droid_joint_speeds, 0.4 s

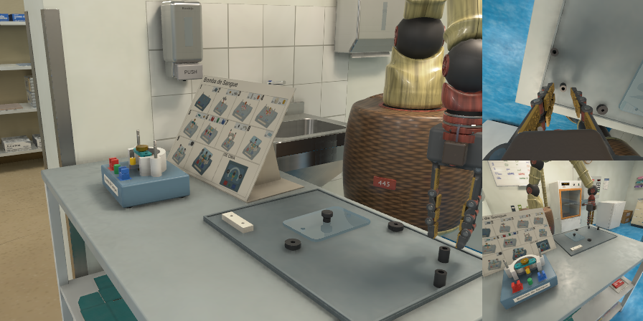R joints -25 24 35 87 -1 34 25, 551 241 69, 0 -1 -100, 0 -100 1, 36. Torso joints 313. Camera 1337 393 401, -76 -58 -28, -61 79 0

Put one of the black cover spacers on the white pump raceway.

[0.00, 0.01, 0.00, 0.00, 0.00, -0.01, 0.00, 0.73, 0.000]
